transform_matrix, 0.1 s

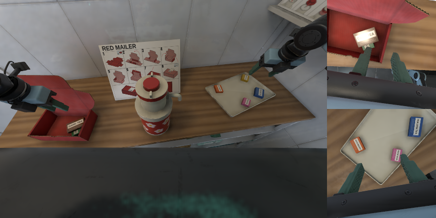R 565 -449 222, 34 -11 -93, -20 -98 4, 73. L 385 405 203, 21 -1 -98, 0 -100 1, 40. Base. Head 0 57. Camera 155 0 554, 54 0 -84, 0 -100 0
right matrix: 0.918 -0.201 0.341 0.565 -0.174 -0.979 -0.109 -0.449 0.356 0.041 -0.934 0.222; gripper: 0.073
left matrix: 0.978 0.005 0.210 0.385 0.006 -1.000 -0.005 0.405 0.210 0.006 -0.978 0.203; gripper: 0.040
base: 0.000 0.000 0.000
head: 0.001 1.001

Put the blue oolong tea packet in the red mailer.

right matrix: 0.875 -0.280 0.395 0.576 -0.237 -0.959 -0.154 -0.492 0.422 0.041 -0.906 0.186
left matrix: 0.978 0.005 0.209 0.385 0.006 -1.000 -0.005 0.405 0.209 0.006 -0.978 0.203
